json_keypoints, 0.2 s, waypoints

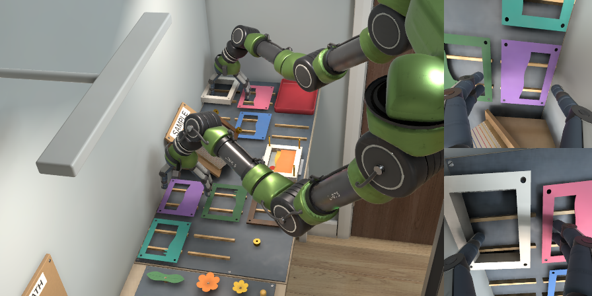R 616 -640 18, 0 0 -100, -100 -2 0, 113, tips 0 -65 145, 12 64 147, -12 65 146. L 615 -118 52, 0 0 -100, 100 2 0, 113, tips 0 66 146, 12 -64 147, -12 -64 147. Base. Camera 158 946 1128, 24 -74 -63, -97 -24 -8
{"right": {"points": [615.7, -639.7, 138.4, 682.3, -638.5, 18.5, 549.5, -640.6, 18.2], "thumb": [0.0, -65.4, 145.4], "index": [11.5, 64.4, 146.7], "middle": [-11.5, 64.6, 146.5]}, "left": {"points": [614.8, -117.3, 172.4, 681.4, -116.8, 52.5, 548.8, -118.9, 52.3], "thumb": [0.0, 65.6, 145.7], "index": [11.5, -64.2, 146.8], "middle": [-11.5, -64.0, 146.8]}, "base": [0.0, 0.0, 0.000]}

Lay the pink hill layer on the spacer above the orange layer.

{"right": {"points": [612.0, -639.5, 151.0, 678.2, -639.3, 30.9, 545.6, -640.2, 31.0], "thumb": [0.0, -64.6, 145.4], "index": [11.5, 64.2, 146.8], "middle": [-11.5, 64.5, 146.5]}, "left": {"points": [615.9, -117.1, 172.4, 681.3, -117.3, 51.9, 548.7, -118.3, 53.0], "thumb": [0.0, 64.8, 145.8], "index": [11.5, -64.3, 146.8], "middle": [-11.5, -62.5, 146.9]}, "base": [0.0, 0.3, 0.000]}
